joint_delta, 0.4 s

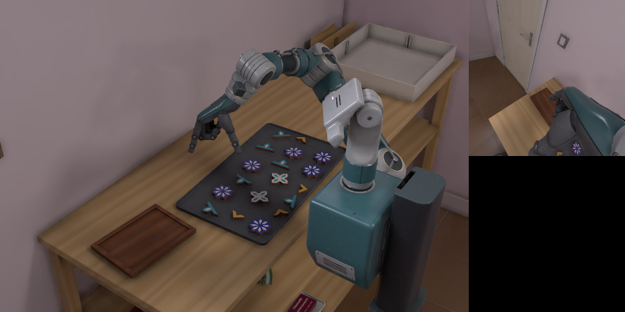R joints 122 23 -72 105 104 -84 71, 381 115 1236, -20 21 -96, 90 42 -10, 72, tips 15 -12 123, 16 105 124, 6 44 74, -10 40 67, -22 39 60. Torso joints 641. Base. Camera -396 1088 2091, 48 -66 -58, -81 -59 0

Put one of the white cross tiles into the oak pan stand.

R312677522568422596295499t500500500i500500500m500500500r500500500l501500500 B500500500
